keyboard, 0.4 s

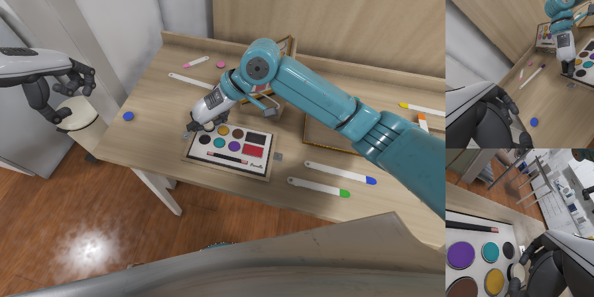R -39 453 318, -9 97 22, -93 0 -37, 14, tips 17 26 107, 18 66 108, 6 44 66. L -267 302 259, 0 100 0, -40 0 -92, 21, tips 17 -22 106, 17 -72 108, 6 -43 74. Base. Camera 465, 0 88 48, 100 0 0

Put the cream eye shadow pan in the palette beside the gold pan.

R> f5 thumb 0 -3 1 index -1 5 1
